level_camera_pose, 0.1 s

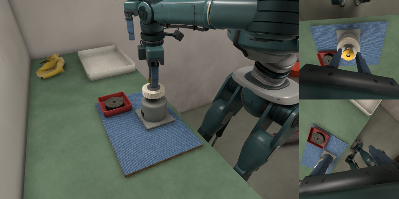R -55 233 830, 1 100 0, 34 -1 94, 110. L 3 318 586, 0 100 0, 15 0 -99, 41. Base. Camera 489, -2 56 83, 100 3 0
R486558458501600500534499594110 L501579396500600500515500401041 B500500500

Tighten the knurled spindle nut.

L501579397500600501559500419041
